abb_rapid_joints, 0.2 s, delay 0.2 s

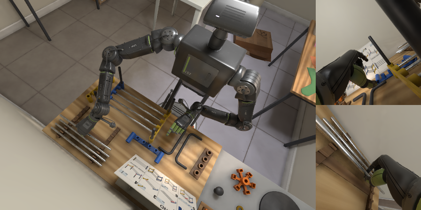R joints 60 48 -82 77 22 -50 50, 612 -379 63, 11 -37 -92, 99 2 11, 0, tips 15 37 124, 16 58 125, 7 44 63, -10 41 57, -22 41 52. L joints -1 33 -70 124 -76 -64 85, 340 41 121, 75 -13 -64, -63 11 -76, 50, tips 15 -3 124, 15 -91 125, 7 -44 74, -10 -41 66, -21 -39 59. Torso joints 454. Base. Camera 682 55 1037, -43 -17 -89, -55 83 11
T_ROB_R: MoveAbsJ [59.7,48.1,-82.4,76.7,22.5,-49.9,49.7], vmax, fine, tool0;
T_ROB_R: g_MoveTo 0.0;
T_ROB_R: Set_thumb [15.0,36.6,124.2];
T_ROB_R: Set_index [15.8,58.5,125.1];
T_ROB_R: Set_middle [6.7,44.2,63.5];
T_ROB_R: Set_ring [-9.8,41.2,56.9];
T_ROB_R: Set_little [-21.6,41.2,51.7];
T_ROB_L: MoveAbsJ [-1.0,32.6,-70.2,123.9,-75.8,-63.8,85.5], vmax, fine, tool0;
T_ROB_L: g_MoveTo 49.6;
T_ROB_L: Set_thumb [14.9,-2.7,124.4];
T_ROB_L: Set_index [14.9,-91.1,125.3];
T_ROB_L: Set_middle [6.6,-43.5,73.8];
T_ROB_L: Set_ring [-9.7,-40.6,65.8];
T_ROB_L: Set_little [-21.4,-38.7,59.5];
Set_torso [453.6];
Set_base [0.0,0.0,0.0];

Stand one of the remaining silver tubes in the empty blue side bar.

T_ROB_R: MoveAbsJ [65.4,62.7,-79.9,90.8,46.2,-43.1,37.9], vmax, fine, tool0;
T_ROB_R: Set_thumb [16.1,50.1,119.6];
T_ROB_R: Set_index [17.7,45.4,120.4];
T_ROB_R: Set_middle [6.6,44.8,62.3];
T_ROB_R: Set_ring [-10.3,43.5,55.5];
T_ROB_R: Set_little [-21.5,41.8,51.1];
T_ROB_L: MoveAbsJ [-1.0,32.6,-70.2,124.0,-75.8,-63.8,85.5], vmax, fine, tool0;
T_ROB_L: g_MoveTo 49.4;
T_ROB_L: Set_thumb [15.7,-2.5,124.4];
T_ROB_L: Set_index [15.6,-91.2,125.4];
T_ROB_L: Set_middle [6.7,-43.6,73.4];
T_ROB_L: Set_ring [-9.7,-40.7,65.4];
T_ROB_L: Set_little [-20.6,-39.3,59.7];
